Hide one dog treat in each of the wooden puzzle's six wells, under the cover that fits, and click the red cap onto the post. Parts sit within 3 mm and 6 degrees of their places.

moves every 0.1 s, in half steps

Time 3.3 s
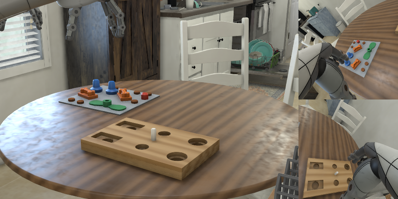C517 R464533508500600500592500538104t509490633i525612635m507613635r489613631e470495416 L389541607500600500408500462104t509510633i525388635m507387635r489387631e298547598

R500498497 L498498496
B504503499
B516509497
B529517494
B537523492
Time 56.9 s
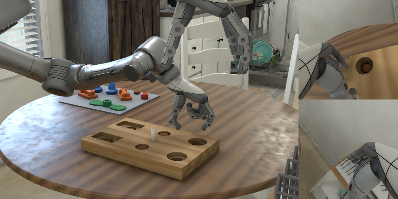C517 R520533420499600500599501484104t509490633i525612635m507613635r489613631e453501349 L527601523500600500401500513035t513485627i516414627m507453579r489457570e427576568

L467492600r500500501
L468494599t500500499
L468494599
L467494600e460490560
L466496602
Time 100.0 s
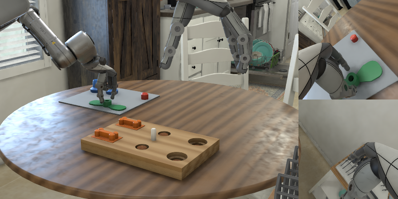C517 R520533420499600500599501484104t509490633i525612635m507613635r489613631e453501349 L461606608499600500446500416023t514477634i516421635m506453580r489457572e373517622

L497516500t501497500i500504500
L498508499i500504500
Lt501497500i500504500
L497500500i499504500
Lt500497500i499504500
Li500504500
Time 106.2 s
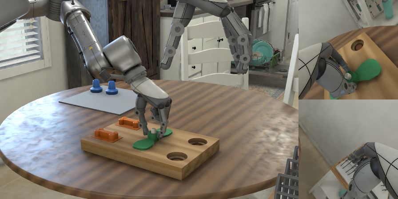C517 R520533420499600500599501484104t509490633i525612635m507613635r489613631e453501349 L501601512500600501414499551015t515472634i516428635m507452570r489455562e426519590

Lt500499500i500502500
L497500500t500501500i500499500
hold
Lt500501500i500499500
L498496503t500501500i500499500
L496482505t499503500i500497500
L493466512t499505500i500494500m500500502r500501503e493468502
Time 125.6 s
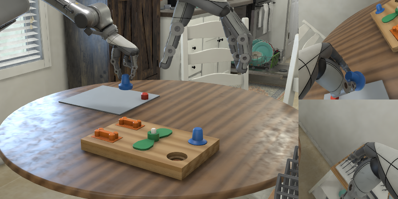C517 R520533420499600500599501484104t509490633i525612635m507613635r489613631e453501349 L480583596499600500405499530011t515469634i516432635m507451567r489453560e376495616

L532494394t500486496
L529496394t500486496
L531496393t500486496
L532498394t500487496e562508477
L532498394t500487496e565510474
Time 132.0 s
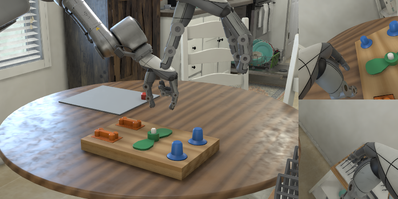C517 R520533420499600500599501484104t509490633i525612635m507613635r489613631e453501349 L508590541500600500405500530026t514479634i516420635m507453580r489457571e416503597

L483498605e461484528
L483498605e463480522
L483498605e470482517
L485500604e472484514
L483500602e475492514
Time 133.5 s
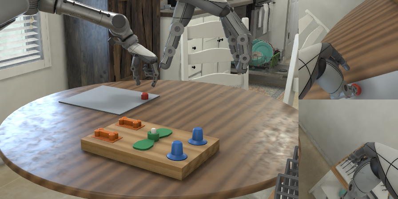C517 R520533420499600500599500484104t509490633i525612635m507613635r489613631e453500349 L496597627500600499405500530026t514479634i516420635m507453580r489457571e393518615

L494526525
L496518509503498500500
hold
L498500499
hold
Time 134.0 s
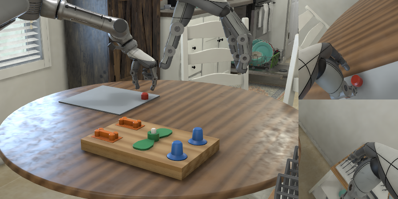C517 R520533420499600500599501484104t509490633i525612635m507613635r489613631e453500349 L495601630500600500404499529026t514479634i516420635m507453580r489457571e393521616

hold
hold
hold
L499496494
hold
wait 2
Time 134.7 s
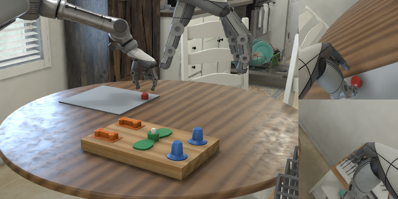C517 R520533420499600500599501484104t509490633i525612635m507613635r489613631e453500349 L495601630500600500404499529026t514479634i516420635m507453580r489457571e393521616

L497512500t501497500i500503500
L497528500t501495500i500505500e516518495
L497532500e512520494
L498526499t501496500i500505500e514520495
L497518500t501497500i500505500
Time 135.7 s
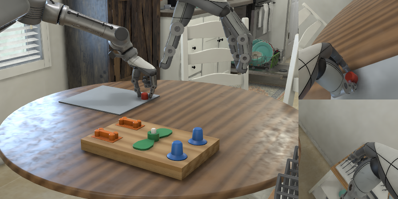C517 R520533420499600500599501484104t509490633i525612635m507613635r489613631e453501349 L495609630500600500404500529014t515472634i517430636m507453580r489457571e395525615

Lt501486496i502514495m500500496r500500497
Lt502481495i503517494
L497496500t501482495m500500496r500500497
L497480498t501481495i502517495m500500497r500500497
L498460493t502481495m500500497r500500497
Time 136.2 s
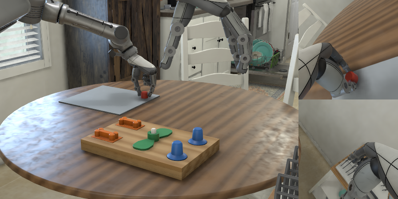C517 R520533420499600500599501484104t509490633i525612635m507613635r489613631e453501349 L495606630500600500404500529011t515470634i517432635m507453575r489456566e394524615

L498442479t502481495m500500497r500500497
L500432460t502482495m500500497r500499497e494452498
L503434437t502482495m500500497r500499497e495442494
L502444414t502482495m500500497e500442490
L503456402t502482495m500499497r500499498e505448486
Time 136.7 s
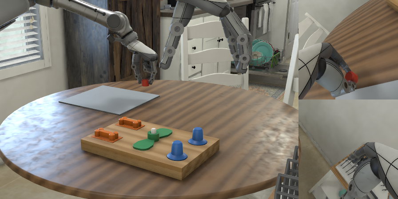C517 R520533420499600500599501484104t509490633i525612635m507613635r489613631e453501349 L496592617500600501404500529011t515470634i516431635m507453570r489455562e391509615

L504466395t501482495e513452482
L503478392t501482495m500499499r499499499e520454477
L503484392497502500500t501482495m500499499r499499499e528458473
L502488394t501482495
L503492392t501482495
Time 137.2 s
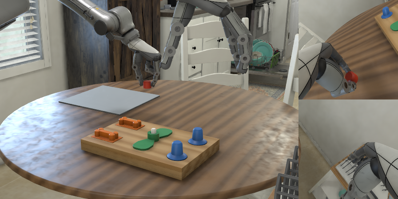C517 R520533420499600500599501484104t509490633i525612635m507613635r489613631e453500349 L498586585499600500405499530012t515470634i516431635m507451568r488454560e396496608

L502494391t501482495
L502496391t501482495
L503500392t501482495
L503500392t501482495
L502500394t501482495e542518477
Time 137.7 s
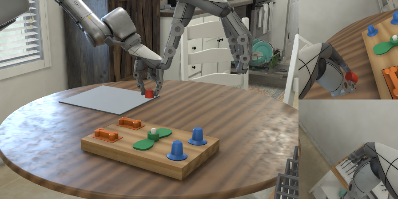C517 R520533420499600500599501484104t509490633i525612635m507613635r489613631e453500349 L499585558499600500405499530012t515470634i516431635m507451567r488454560e404496603

L503500392t501482495e547516470
L503502392t501482495e550518467
L502504394t501482495e553520463
L502504394t501482495e555520457
L503506397t501482495e556520452
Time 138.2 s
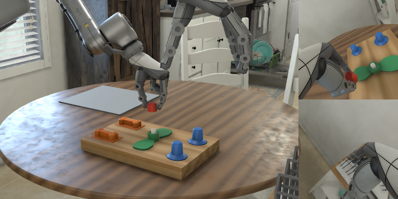C517 R520533420499600500599501484104t509490633i525612635m507613635r489613631e453501349 L501587526499600500405499530012t515470634i516431635m507451567r488454560e418500593

L503510410t501482495
L503512427t501482495
L498518456t501482495
L497518480t501482495
L498510493t501482495
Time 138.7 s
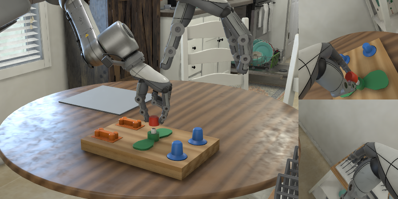C517 R520533420499600500599501484104t509490633i525612635m507613635r489613631e453500349 L502591512499600500405499530012t515470634i516431635m507451567r488454560e427505585

Lt501482495
Lt501482495
Lt501482495
L498498503t501482495
Lt500482495
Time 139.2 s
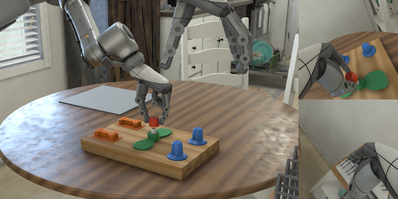C517 R520533419499600500599501484104t509490633i525612635m507613635r489613631e453500349 L502591512499600500405500530012t515470634i516431635m507451567r488454560e427506585

L498498503t500482495
L496500505t500482495
L496500505t500482494
Lt500482494
Lt500482495
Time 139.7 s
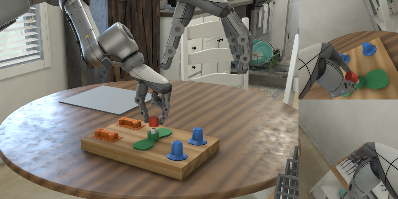C517 R520533420499600500599501484104t509490633i525612635m507613635r489613631e453500349 L502591513499600500405500530012t515469634i516431635m507451567r488454560e427506586

Lt500482495i503518494
Lt500482495
L496502502t500482495
L496506502t500482495
L496510502t500482495
L496512502t500482495
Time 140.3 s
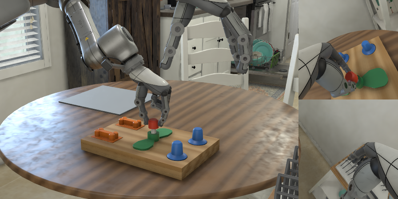C517 R520533420499600500599501484104t509490633i525612635m507613635r489613631e453500349 L502593513499600500405500530012t515470634i516431635m507451567r488454560e427508586

L496516502t500482495
L497516500t500482495
L497512500t500482495
L497510500t500482495
L496510502t500482495
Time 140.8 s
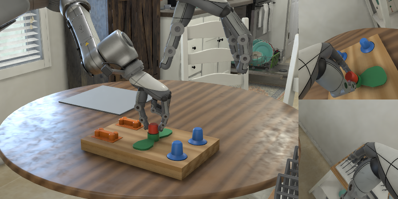C517 R520533420499600500599501484104t509490633i525612635m507613635r489613631e453500349 L502596513500600500405500530012t515470634i517432635m507451567r488454560e428511587

L498512503t500482495
Lt500482495
Lt500483495
Lt500482495
Lt500483495
L496508502t500483495
L496502502t500483495
L496498502t500482495e502492494
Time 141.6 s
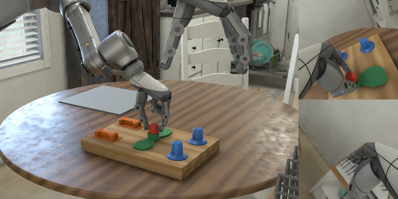C517 R520533420499600500599501484104t509490633i525612635m507613635r489613631e453500349 L502597513500600500405500530012t515470634i517431635m507451567r488454560e428511586

L496496502t500482495
L496494502t500482495
Lt499482495
Lt499482495
Lt499483495
Lt499483495
Lt499483495
Lt499483495
Lt499488497i502513496
L496498502t500496499i501504499
L496500502t500501500i500499500
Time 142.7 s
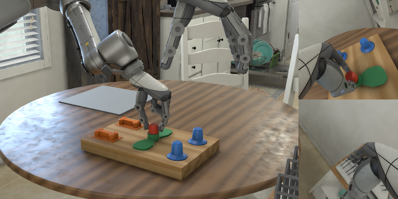C517 R520533419499600500599501484104t509490633i525612635m507613635r489613631e453501349 L501596513500600500405500530013t515470634i517430636m507451567r488454560e428510586

hold
Lt500501500
Lt500501500i500500499
L499494502t499504500i500498500
L497478500t499507500i500492500m500501504r500501504
L497458500t499509500i500489500m500501506r500501506
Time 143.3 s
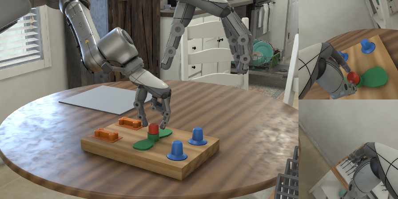C517 R520533420499600500599501484104t509490633i525612635m507613635r489613631e453501349 L501594513500600500405500530022t514476634i516423636m507452570r489455562e427509586

L494436501t498510500i500489500m500500506r501501506
L492418501t498511500i500490500m500500507r501501506
L483406502t498511500i500490500m500500506r500501505e475422494
L472402504t498511500i500490500m500501505e466416495
L448414506t498511500i500490500r500501502
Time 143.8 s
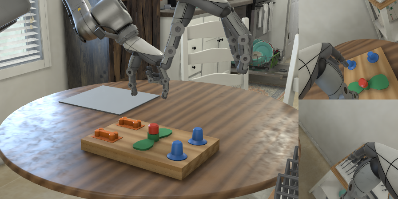C517 R520533419499600500599501484104t509490633i525612635m507613635r489613631e453500349 L497571513500600500405500530047t511493634i516406636m507453580r489456571e420491586

L428436509t498510500i500490500
L422468511t498510500i500490500
L427494510t499509500i500491500
L448510506t499505500
L469512504
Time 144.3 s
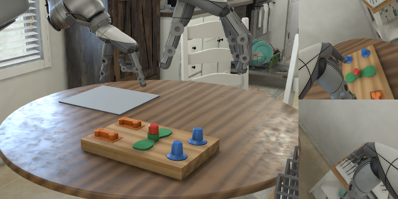C517 R520533420499600500599501484104t509490633i525612635m507613635r489613631e453500349 L480566515500600500405500530068t509507634i516392635m507453580r489457571e409485594

L484508501
hold
hold
hold
hold
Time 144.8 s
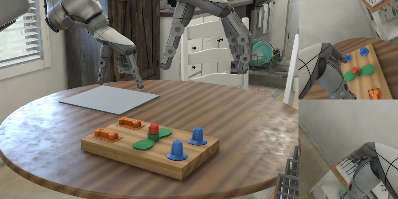C517 R520533420499600500599501484104t509490633i525612635m507613635r489613631e453500349 L479567515500600500405500530068t509507634i516392635m507453580r489457571e409486594

hold
hold
L497500500
hold
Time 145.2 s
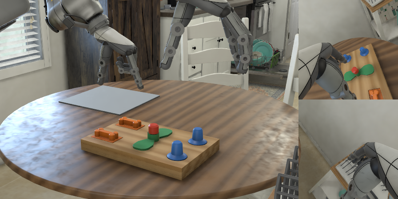C517 R520533420499600500599501484104t509490633i525612635m507613635r489613631e453500349 L479567515499600500405500530068t509507634i516392635m507453580r489457571e409486594

hold
hold
hold
hold
hold
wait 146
done
